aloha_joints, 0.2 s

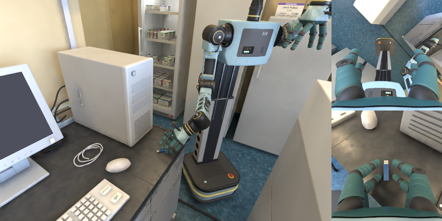R joints -2 -3 31 88 -51 -66 168, 327 -556 28, -7 -77 -64, -100 9 0, 21, tips 19 -19 131, 19 19 131, -19 21 131, -19 -20 131. L joints 130 6 -98 75 -51 97 -20, 410 -39 513, 0 0 -100, 0 -100 0, 112, tips 19 66 131, 19 -66 131, -19 -66 131, -19 66 131. Torso joints 867. Camera 949 -759 612, -82 27 -50, 28 96 5
[2.270, 0.097, -1.703, 1.317, -0.883, 1.695, -0.355, 1.00, 0.019, 0.066, 0.131, 0.019, -0.066, 0.131, -0.019, -0.066, 0.131, -0.019, 0.066, 0.131, -0.040, -0.060, 0.538, 1.529, -0.889, -1.159, 2.931, 0.19, 0.019, -0.019, 0.131, 0.019, 0.019, 0.131, -0.019, 0.021, 0.131, -0.019, -0.020, 0.131, 0.867]

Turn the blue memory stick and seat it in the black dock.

[2.270, 0.094, -1.704, 1.312, -0.883, 1.696, -0.357, 1.00, 0.019, 0.066, 0.131, 0.019, -0.066, 0.131, -0.019, -0.066, 0.131, -0.019, 0.066, 0.131, -0.039, -0.059, 0.538, 1.524, -0.887, -1.156, 2.933, 0.11, 0.019, -0.014, 0.131, 0.019, 0.013, 0.131, -0.019, 0.015, 0.131, -0.019, -0.015, 0.131, 0.866]
